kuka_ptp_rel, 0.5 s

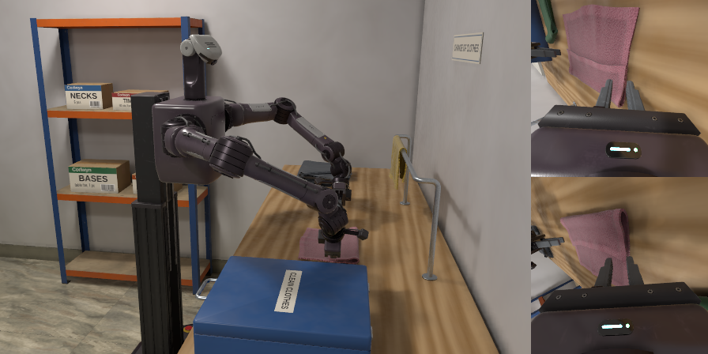R joints 92 47 -120 82 -31 38 -43, 547 -155 49, 0 68 -74, 0 -74 -68, 24. L joints 94 47 -124 82 -28 39 -41, 547 159 48, 0 -68 -73, 0 73 -68, 24. Torso joints 686. Base. Camera 599 -1599 674, -18 95 -26, 98 18 0

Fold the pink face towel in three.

R: PTP_REL {A1 5.14, A2 2.64, A3 -1.21, A4 7.03, A5 -4.34, A6 -6.71, A7 10.71}
R: GRIP(27.8)
L: PTP_REL {A1 4.04, A2 3.13, A3 0.93, A4 6.67, A5 -6.55, A6 -6.72, A7 9.17}
L: GRIP(27.6)
SET_torso({t1 -1.5})
